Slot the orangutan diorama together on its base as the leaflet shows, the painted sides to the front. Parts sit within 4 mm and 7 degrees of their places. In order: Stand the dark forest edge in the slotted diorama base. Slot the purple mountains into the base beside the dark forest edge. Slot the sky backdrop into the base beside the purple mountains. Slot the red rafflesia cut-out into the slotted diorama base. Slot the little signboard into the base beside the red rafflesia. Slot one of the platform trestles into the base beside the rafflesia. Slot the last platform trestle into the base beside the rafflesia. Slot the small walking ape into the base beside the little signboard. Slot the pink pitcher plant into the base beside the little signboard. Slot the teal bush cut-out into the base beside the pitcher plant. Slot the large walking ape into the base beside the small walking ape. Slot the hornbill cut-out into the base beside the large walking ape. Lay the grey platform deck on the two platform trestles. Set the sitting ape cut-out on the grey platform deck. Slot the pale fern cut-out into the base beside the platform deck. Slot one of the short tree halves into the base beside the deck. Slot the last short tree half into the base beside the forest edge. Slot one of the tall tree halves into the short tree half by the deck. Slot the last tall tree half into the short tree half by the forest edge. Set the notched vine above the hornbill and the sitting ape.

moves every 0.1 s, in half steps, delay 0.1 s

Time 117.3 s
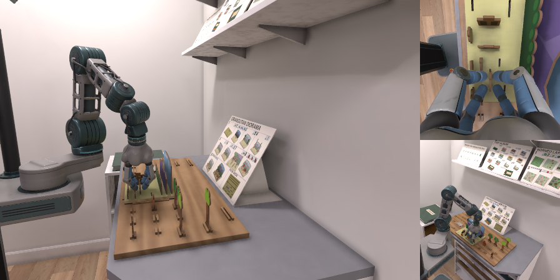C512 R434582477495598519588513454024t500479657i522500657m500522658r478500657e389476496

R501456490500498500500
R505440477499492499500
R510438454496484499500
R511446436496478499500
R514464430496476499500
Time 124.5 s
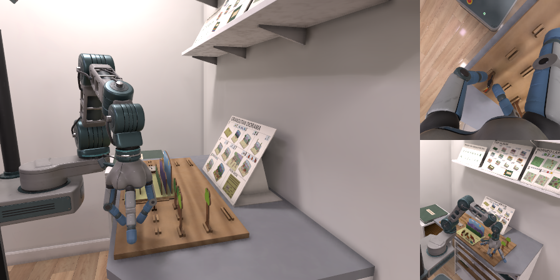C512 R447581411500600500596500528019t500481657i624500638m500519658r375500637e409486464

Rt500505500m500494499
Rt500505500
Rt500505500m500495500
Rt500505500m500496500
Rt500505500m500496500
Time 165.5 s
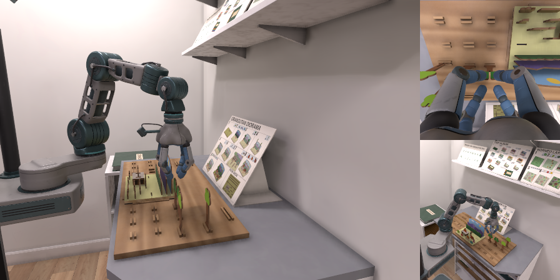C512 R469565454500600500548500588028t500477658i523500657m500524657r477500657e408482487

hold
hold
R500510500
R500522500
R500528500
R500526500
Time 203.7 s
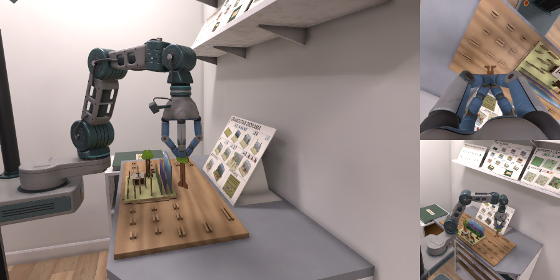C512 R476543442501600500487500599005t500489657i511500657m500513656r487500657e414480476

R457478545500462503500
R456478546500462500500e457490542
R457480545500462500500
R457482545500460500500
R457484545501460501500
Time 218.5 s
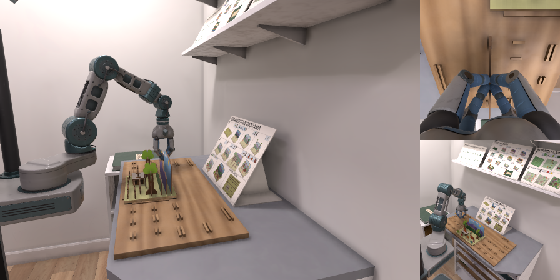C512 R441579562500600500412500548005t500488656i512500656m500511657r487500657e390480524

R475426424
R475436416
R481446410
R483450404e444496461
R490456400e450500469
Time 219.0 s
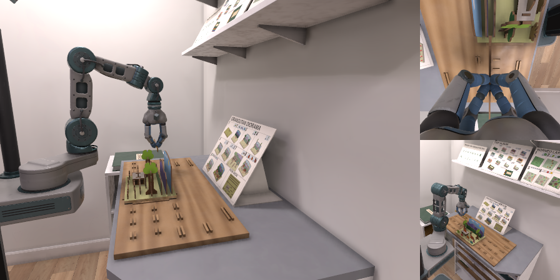C512 R435561543500600501412500548005t500488656i512500656m500511657r487500657e374475510

R494462398
R501470394
R508476392
R517482392
R525490395
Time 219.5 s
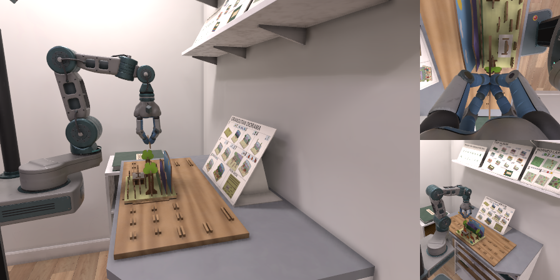C512 R435551516500600501412500548005t500488656i512500656m500511657r487500657e364476503

R531504403
R532516420
R525524447
R516526474
R507518493
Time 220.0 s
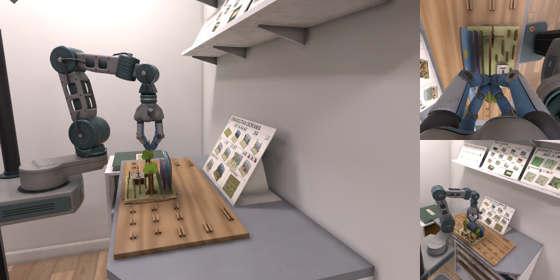C512 R442553493499600501412499548005t500488656i512500656m500511657r487500657e371476500

R501506499
hold
hold
R489502497
R480504495501498499500
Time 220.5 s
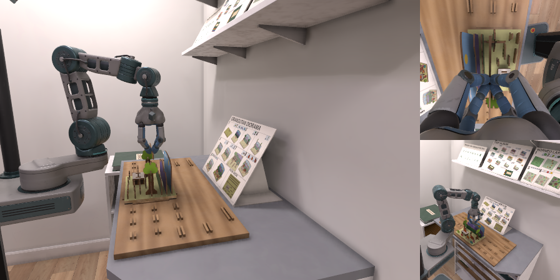C512 R443555492500600500412500548005t500488656i512500656m500511657r487500657e373476499

R484506496e483502512
R493510499
R500516500i480499487m499478486r522499485
R501518499
R500512500
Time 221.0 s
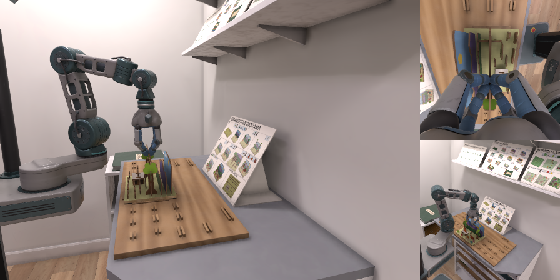C512 R440558492500600501412500547005t500488656i512500656m500511657r487500657e370476501

hold
hold
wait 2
Ri480499487m499478486r522499486
R500502500i480499487m499478486r522499486
R500506497i480499487m499478486r522499486
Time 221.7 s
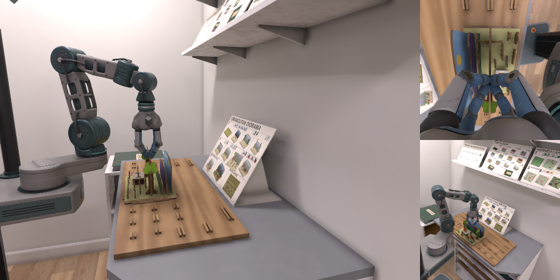C512 R440559492500600501412500547005t500488656i512500656m500511657r488500656e371476501

R499510499i480499487m499478486r522499486
R500510500i480499487m499478486r522499486
R500512500i480499487m499478486r522499486
R500510500i480499487m499478486r522499486
R500506500i480499487m499478486r522499486
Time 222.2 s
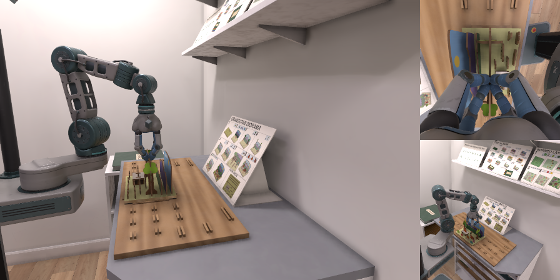C512 R440562492500600501412500547005t500488656i512500656m500511657r488500656e371476501

Ri480499487m499478486r522499486
Ri480499487m499478486r522499486
Ri480499487m499478486r522499486
Rt500510495i485499491m499483490r517499490
Rt500503498i495500497m500494497r506500497
Rt500499500i501500500m500501500r499500500
Rt500497500i503500500m500503500r497500500
Rt500495500i505500500m500505500r495500500
Rt500493500i508500500m500509500r493500500
Rt500492500i508500500m500509500r492500500
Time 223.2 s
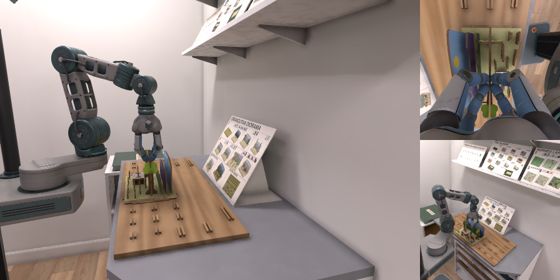C512 R440562492500600501412500547011t500484657i515500657m500515657r484500657e371476501

Rt500496501i505500501m500505500r496500501
Ri502500501
hold
Rt500501500
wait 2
R500490500
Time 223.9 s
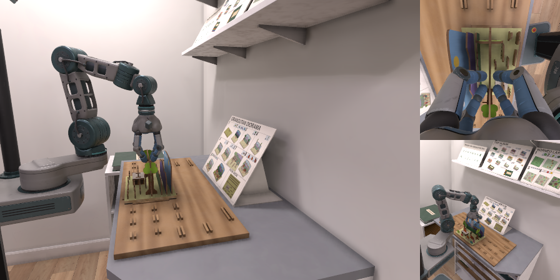C512 R440562492500600501412500547024t500478657i522500658m500522657r478500658e371476501

R499476499
R494456497
R489442495t500494500i506500500m500506500r494500500
R474432487t500482500i518500500m500518500r482500500
R461430480499500501500t500474500i529500500m500529500r471500500
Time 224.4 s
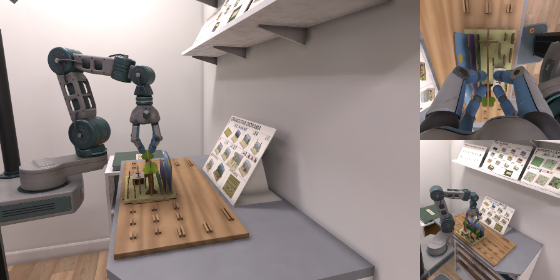C512 R439554491500600501412500547026t500478657i523500658m500523657r478500658e368477501

R454442476t500467500i536500500m500536500r463500500
R456460477t500461500i540500500m500540500r460500500
R464478483t500467500i533500499m500533500r467500499
R476488488
R489496495t500491499
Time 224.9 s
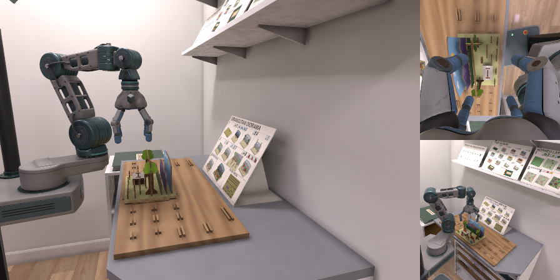C512 R428540485501600500412500547128t500425658i573500658m500573658r427500658e358481504

hold
R500500500
Ri501500500
hold
hold
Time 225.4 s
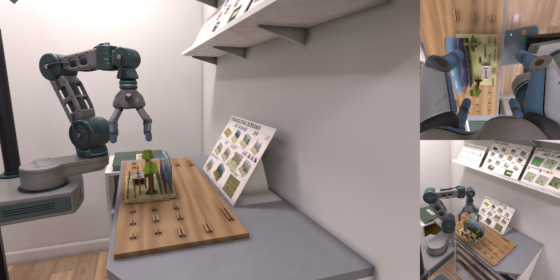C512 R427540485500600500412500547139t500420657i579500657m500579658r421500657e358481505

hold
hold
hold
hold
hold
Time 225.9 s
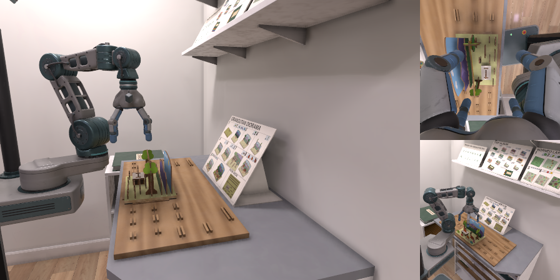C512 R427540485500600500412500547139t500420657i580500657m500579658r421500657e358481505

done
